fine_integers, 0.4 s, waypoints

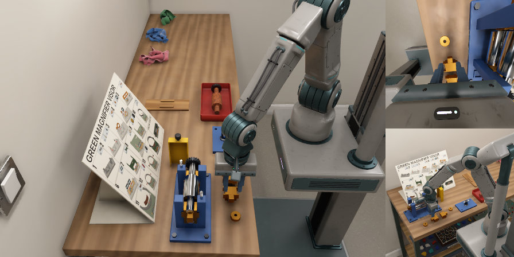R 353 297 940, 1 0 -100, 100 1 1, 30. Base. Camera 431 913 1684, 4 -76 -65, -100 -4 -2
35284,29686,93999,22120,22244,70,3021,0,0,0

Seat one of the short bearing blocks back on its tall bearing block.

35497,30075,89231,22082,22399,34,3021,-14,2,0
